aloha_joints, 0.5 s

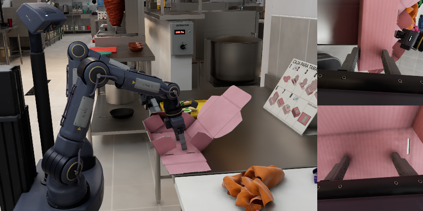R joints -50 35 -31 86 -6 59 21, 505 -38 817, 22 2 -98, 7 -100 0, 90. L joints 4 3 -6 111 41 59 -22, 428 160 877, 31 -75 -58, 4 -60 80, 48. Torso joints 277. Base. Camera 294 -1348 1366, 9 95 -28, 99 -10 -2
[0.078, 0.054, -0.109, 1.932, 0.709, 1.025, -0.389, 0.44, -0.865, 0.610, -0.537, 1.508, -0.108, 1.023, 0.363, 0.82, 0.277, 0.000, 0.000, 0.000]

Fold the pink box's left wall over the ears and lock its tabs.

[-0.010, 0.027, -0.039, 1.918, 0.591, 0.935, -0.193, 0.55, -0.860, 0.619, -0.535, 1.520, -0.106, 1.009, 0.362, 0.82, 0.276, 0.000, 0.000, 0.000]
